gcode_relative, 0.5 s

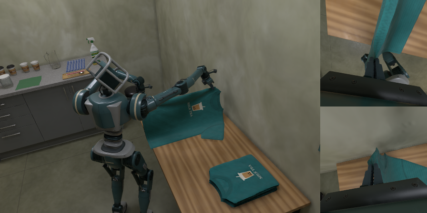R 602 -630 1056, 25 -39 -89, -83 -56 1, 4. L 274 -136 1057, -1 0 -100, -82 -57 1, 4. Base. Camera -1170 -788 2095, 78 28 -56, 27 -96 -10

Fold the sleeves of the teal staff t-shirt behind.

T1 G91 G1 X-0.7 Y0.4 Z7.8 A0.0 B0.0 C0.0 S2.6
T2 G91 G1 X0.0 Y-0.1 Z7.0 A0.0 B0.0 C0.0 S0.5
